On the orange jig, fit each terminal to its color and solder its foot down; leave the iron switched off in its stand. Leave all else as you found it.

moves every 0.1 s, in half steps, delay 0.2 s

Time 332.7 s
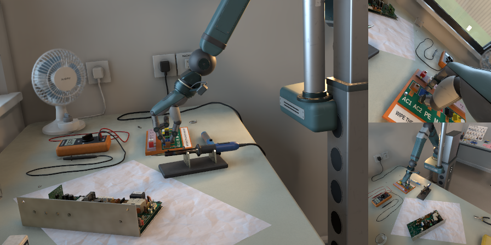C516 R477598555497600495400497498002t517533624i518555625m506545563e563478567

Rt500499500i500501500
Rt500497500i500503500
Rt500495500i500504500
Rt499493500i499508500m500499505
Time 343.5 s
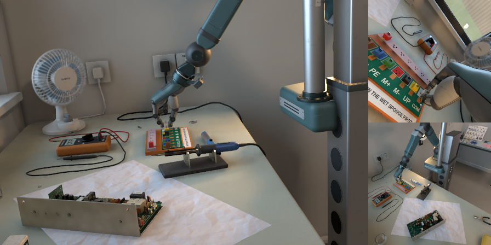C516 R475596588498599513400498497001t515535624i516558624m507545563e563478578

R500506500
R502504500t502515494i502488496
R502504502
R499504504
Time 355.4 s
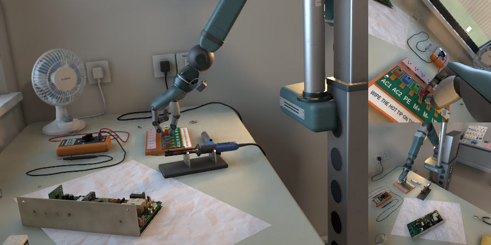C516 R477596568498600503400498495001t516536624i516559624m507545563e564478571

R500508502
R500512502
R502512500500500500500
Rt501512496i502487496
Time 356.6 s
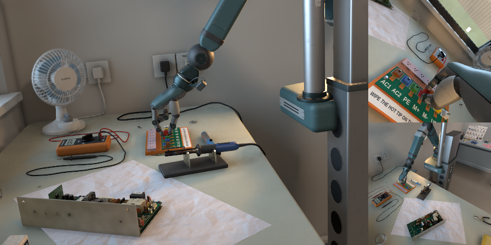C516 R477596568497600503400498495001t516537623i516560624m507545563e564477571

hold
hold
R500504500502496500500
R500508500504494501500
R502506500
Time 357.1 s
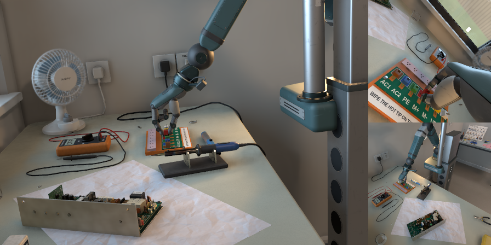C516 R477595568497600503400498495001t516537623i516560624m507545563e564477571

R504504501
R502502500
R498500502
R496500501
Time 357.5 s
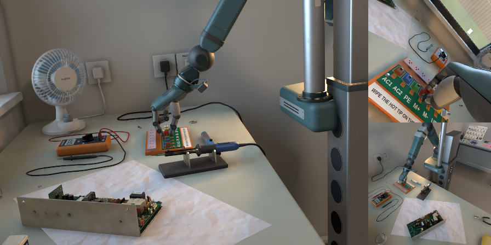C516 R477597568497600505400498493001t516537623i516559624m507545563e564477571

R498500500
R500500498
R503500496
R502502498
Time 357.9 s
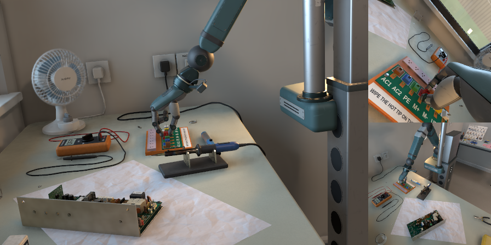C516 R476597568497600505400498493001t516537623i516559624m507545563e563478571

R500504502
R500506502
R502508500
R502508500
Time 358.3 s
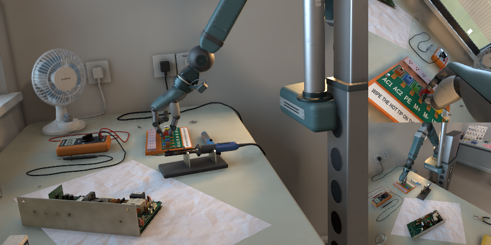C516 R477597568497600505400497493001t516537623i516559624m507545563e563478571

hold
hold
R502498500
R502490500
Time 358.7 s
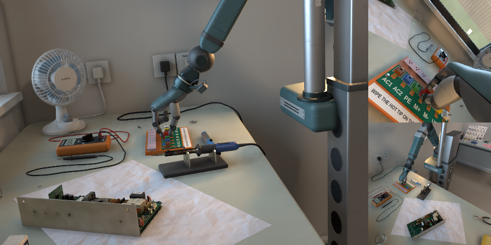C516 R477597568497600505400497493001t516537623i516559624m507545563e563478571

R500490502
hold
hold
hold
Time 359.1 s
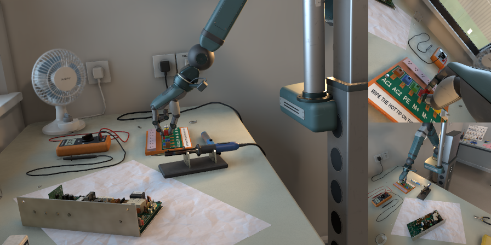C516 R477596568497600505400497493001t516537623i516559624m507545563e564477571

R500504500
R500508500
R502506500
R504502501
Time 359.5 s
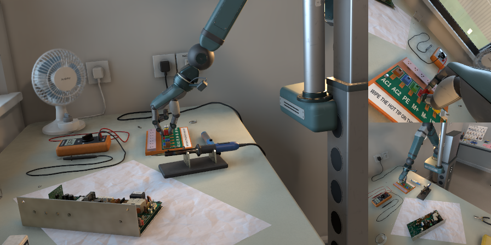C516 R477596568497600505400497493001t516537623i516559624m507545563e564477571

R502500500
R498500502
R496500501
R496500497
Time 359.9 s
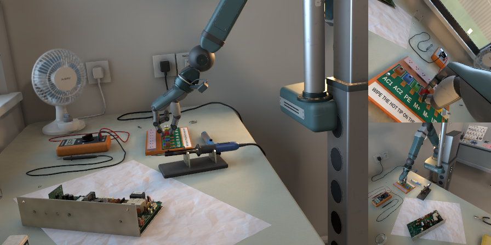C516 R477597568497600505400498493001t516537623i516559624m507545563e564477571

R501502496t501511496i502486494
hold
R502502500
R502504502
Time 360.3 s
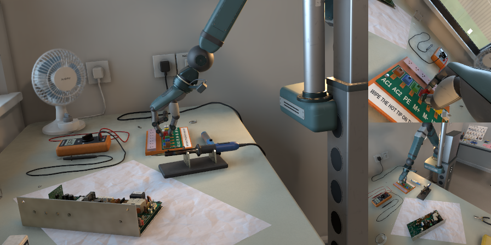C516 R476597568497600505400497493001t516537623i516559624m507545563e563478571

R502506502t502513496i502489496
R500508500
R500508500
hold
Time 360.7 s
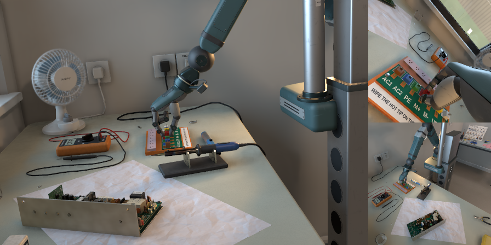C516 R477597568497600505400497493001t516535624i516558623m507545563e563478571

R502508500
hold
hold
R502502500
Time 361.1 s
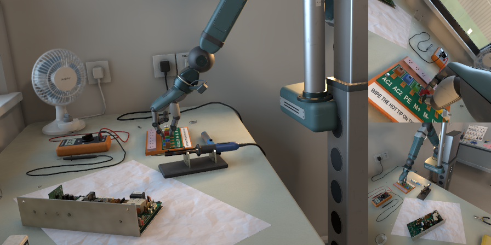C516 R477597568497600505400497493001t516535624i517558624m507545563e563478571

R502496500
R502494500
R502494500
hold
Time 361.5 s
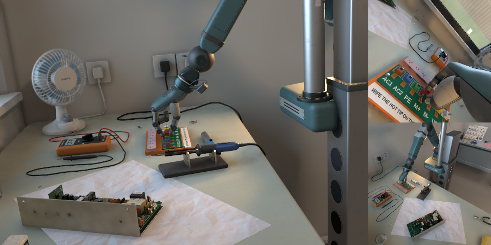C516 R477597568497600505400498493001t516535624i516558624m507545563e564478571

hold
hold
R498500500497504492500
R496502499496506485500
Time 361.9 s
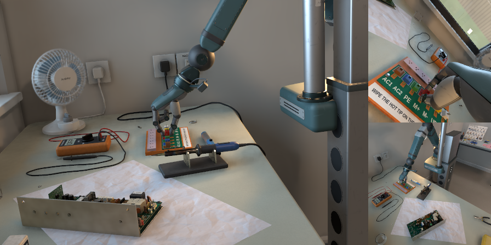C516 R477596568497600505400498493001t516535624i516558624m507545563e564477571

R498502500498504488500
R500502500
R500502500
R500502500
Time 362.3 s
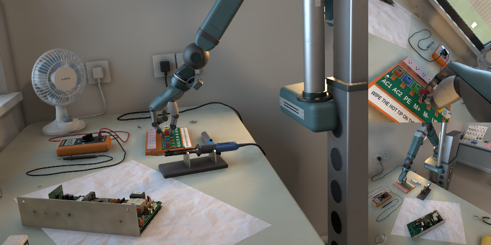C516 R477597568505600503400505496001t516535624i516558624m507545563e563478571

R500502500
R502502500
hold
R500502502
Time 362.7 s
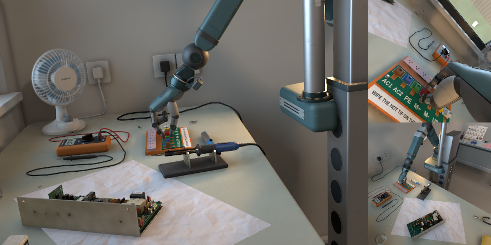C516 R477597568505600503400505496001t516535624i516558624m507545563e563478571

R498500502
R498498500
hold
R500500498
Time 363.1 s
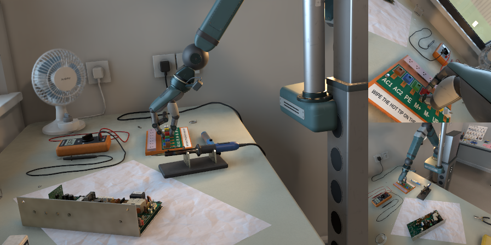C516 R477597568505600503400505496001t516535624i516558624m507545563e562479571

hold
hold
R500502502
hold
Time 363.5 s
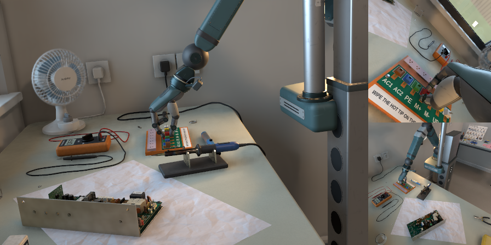C516 R477597568505600503400505496001t516535624i516558624m507545563e562478571

hold
hold
R498502500
R498504500
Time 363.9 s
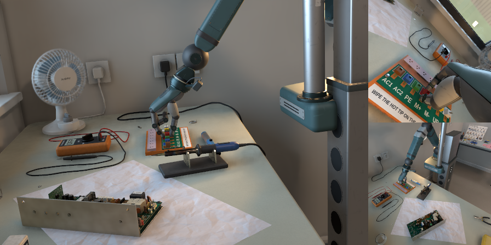C516 R477598568505600503400505496001t516535624i517558624m507545563e562479571

R500506500
R500506500
hold
hold
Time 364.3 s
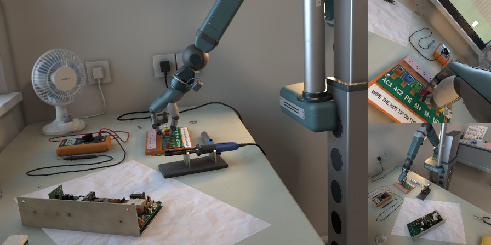C516 R477598568505600503400505496002t516535624i517558624m507545563e562479571

R500504500t500507498i500494498
R500500500t501500500i500499500
Rt500498500i500502500
R500496500t500497500i500503500
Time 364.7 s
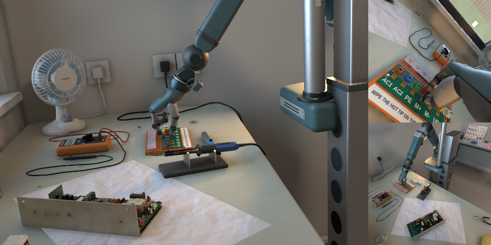C516 R477598568505600503400505496002t516535624i516558623m507545563e562479571

R502486500500502502500i500503500
R504474503499502506500
R508472503497504510500t500497500i500501501m500499504
R512480502496506512500t499497500i499503501
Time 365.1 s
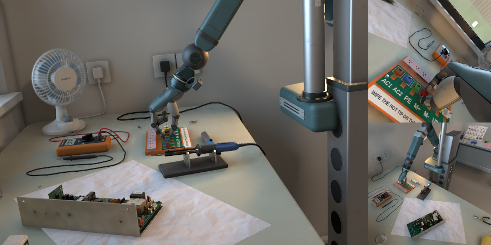C516 R477597568505600503400505496006t516531624i516560624m507545563e563478571

R508488501497504508500i499503501m500499508
Ri499503501m500500505
hold
R500500500m500500502
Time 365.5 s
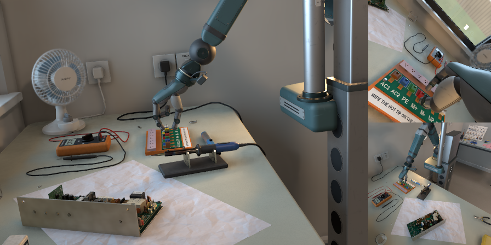C516 R478592568498600501400498499010t516529624i516563625m507544567e567475572

R500496500m500500502
R500484500500502500500
R500470500496504499500m499500502
R504450503490512501500m499500502
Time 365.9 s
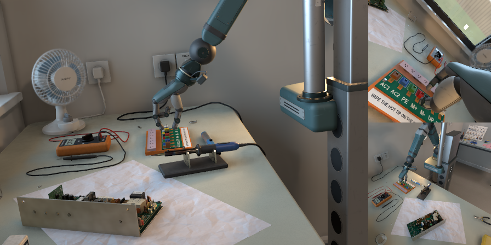C516 R478592568498600501400498499011t515528624i515566626m507544571e568475572

R510436503484522500500
R522440505474536497500
R529454506464550495500m500500501
R531462508458558497500
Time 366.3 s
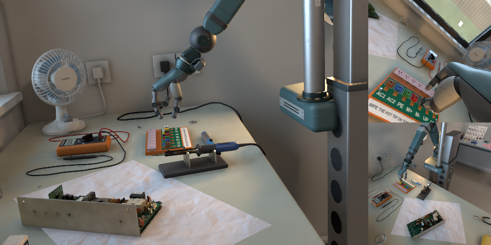C516 R479582568497600494400498509011t515528624i515565626m506543573e575471572

R533462508458560497500
R535462507458560497500
R537464507458560497500
R535468507462556497500
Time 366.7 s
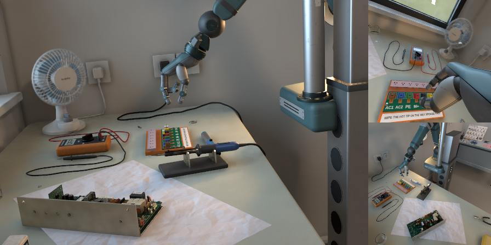C516 R486572569491594467413509548011t515528624i515565626m506543574e586466572

R530472504468548498500
R520480503478534497500
R512488502486520498500
R506496501494510499500
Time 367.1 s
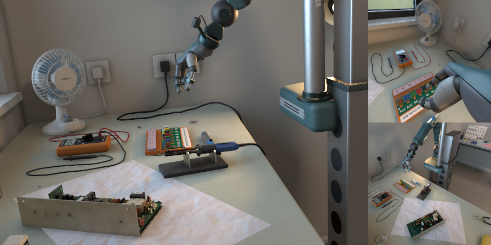C516 R493564569474582448439528574011t515528624i515565626m506543574e597463572

hold
hold
hold
B497500500
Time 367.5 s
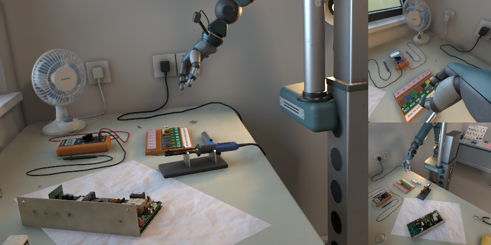C516 R494563569470578445447534578011t515528624i515565626m506543574e600462572

B488500500
B475500499
B463500496
B453500495
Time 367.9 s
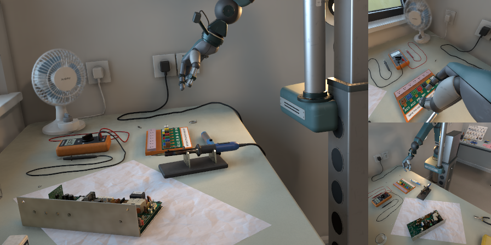C516 R494563567470578445446534577011t515528624i515565626m506543574e600462570

B445501495
B440501495
B438501497
B438500499
